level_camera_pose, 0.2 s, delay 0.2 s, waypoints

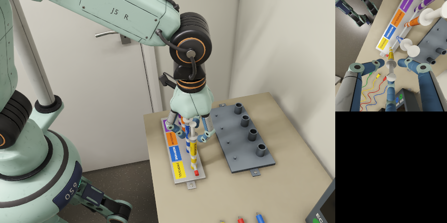R 21 480 411, 1 100 1, 98 -1 21, 35, tips 0 -26 146, 22 13 146, -22 13 147. Base. Camera 650, -6 70 71, 100 9 0
R505620353501600501598499521035t500500500i500500500m500500500 B500500500

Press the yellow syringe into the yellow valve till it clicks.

R498602355501600500573499568063t500482500i516509500m484509500 B499500500
